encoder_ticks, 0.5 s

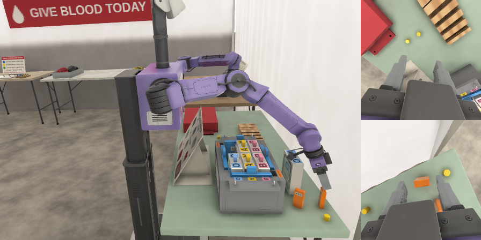R joints 102 -15 -26 59 48 -31 6, 700 -270 124, 39 -11 -91, -28 -96 0, 58. L joints 123 85 64 117 -46 -116 111, 420 379 316, 0 0 -100, 64 -77 0, 54. Torso joints 780. Base. Camera 215 -1118 724, -8 93 -36, 100 7 -5
3206,1873,1747,2720,2589,1691,2116,58,3443,3010,2781,3384,1530,725,3312,54,780,0,0,2048

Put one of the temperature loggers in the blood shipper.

3151,1884,1743,2676,2582,1716,2119,58,3443,3009,2781,3384,1530,725,3313,54,780,0,0,2048
